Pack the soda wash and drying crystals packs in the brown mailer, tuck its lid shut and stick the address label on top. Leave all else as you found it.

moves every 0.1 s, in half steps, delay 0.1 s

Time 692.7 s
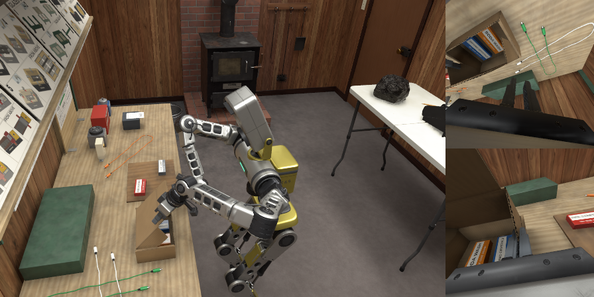C535 R430777532407532481480498598002e461703582 L441739470446584504457477413016e532698431

L484488535483532489514
L484496543483532489500
L486504547483532487511
L486508549483532487500
L485506551483532487511
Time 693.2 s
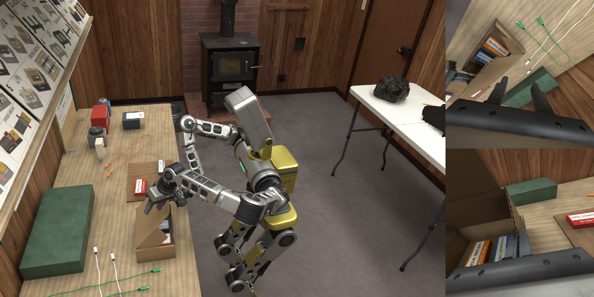C535 R430777532407532481480498598002e461703581 L436736479458591504431471434049e521692440

L486506549483532487500
L486506549483530487511
L486506547483530489500
L488506549485532487509
L492508550487530487500
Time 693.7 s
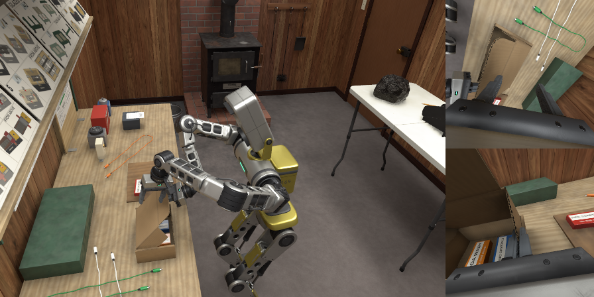C535 R430777532407532481479498598002e461703581 L432737493470595500412472462071e508691452

L498514548487526487500
L512528535493516486500
L525542523501506482500e487508513
L527552511505500478500
L524556507505498476500
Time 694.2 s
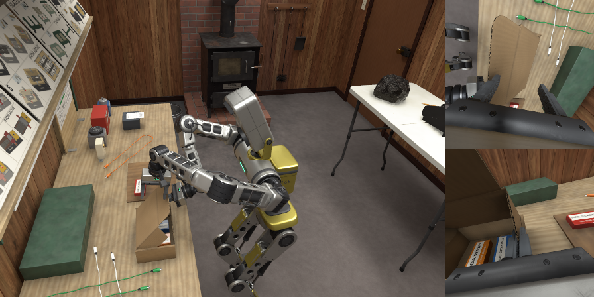C535 R430777532407532481479499598002e461703582 L434743503483599497403483482079e501692462

L516562505505498474500
L508564504505500474500
L500556502505500478500
L496546502503498482497
L492538500503498486500
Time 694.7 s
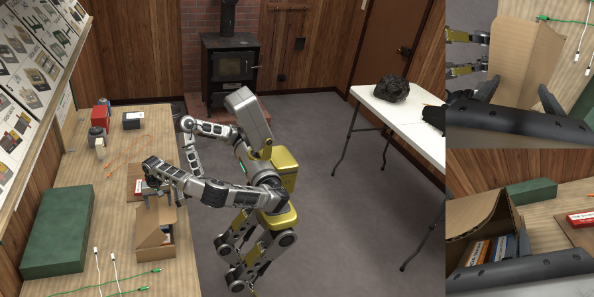C535 R430778532407532481480499598002e461703581 L438757504507600501402507482080e495701464

L490534500502498490489
L488528499500498506500
L486526497497500520490
L488522497497500528500
R500498500500500500514 L492522498495498526500
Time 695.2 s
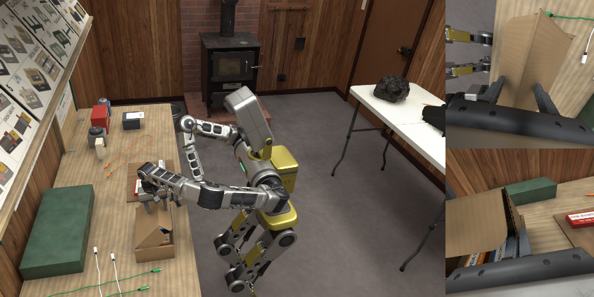C535 R430778532407532482480498598002e461703581 L436763504508600501402508482060e492704465

L494516498497498518500
R500500500500498498500
hold
R502498500
R514494503
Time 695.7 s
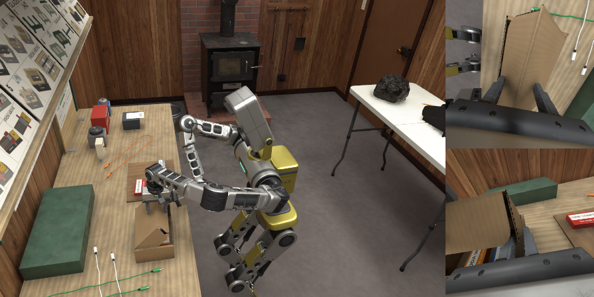C535 R430777532407532481479498598016e461703582 L435765504496600500402496481059e495703462

R528490505
R544484508
R552480509e511486489
R546484510
R532490510
